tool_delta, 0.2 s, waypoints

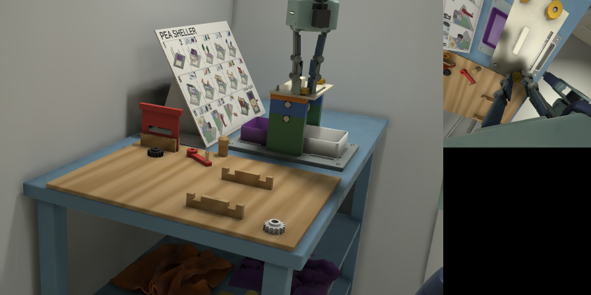R 198 223 1185, 0 100 0, 95 0 32, 25. Base. Camera 1262, 2 31 95, 100 -6 0

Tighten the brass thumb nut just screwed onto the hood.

R500500499500500508475 B500501500
